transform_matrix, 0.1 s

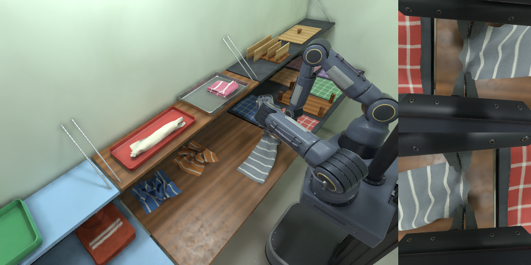R 408 -133 50, 17 4 -98, 2 -100 -4, 4. L 495 -133 51, -18 4 -98, 0 100 4, 2. Base. Camera 45 778 1013, 56 -47 -69, -71 -70 -10
right matrix: 0.985 0.017 0.170 0.408 0.009 -0.999 0.044 -0.133 0.171 -0.041 -0.984 0.050; gripper: 0.004
left matrix: -0.984 -0.003 -0.177 0.495 -0.009 0.999 0.036 -0.133 0.177 0.037 -0.984 0.051; gripper: 0.002
base: 0.000 0.000 0.000

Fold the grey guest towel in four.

right matrix: 0.986 0.025 0.168 0.410 0.010 -0.996 0.090 -0.142 0.169 -0.087 -0.982 0.037; gripper: 0.002
left matrix: -0.984 0.006 -0.178 0.498 -0.009 0.997 0.082 -0.142 0.178 0.082 -0.981 0.037; gripper: 0.001
